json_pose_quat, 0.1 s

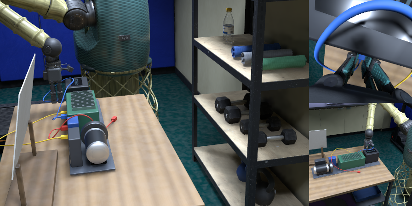R 429 -378 863, 0 0 -100, 100 -10 0, 18. Base. Camera 2350 -498 1530, -90 27 -35, 30 95 -3
{"arm": {"position": [0.429, -0.378, 0.863], "rotation": [0.001, 0.740, 0.673, -0.001], "gripper": 0.018}, "base": [0.000, 0.000, 0.000]}

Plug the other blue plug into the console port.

{"arm": {"position": [0.429, -0.372, 0.863], "rotation": [0.000, 0.740, 0.673, 0.000], "gripper": 0.008}}
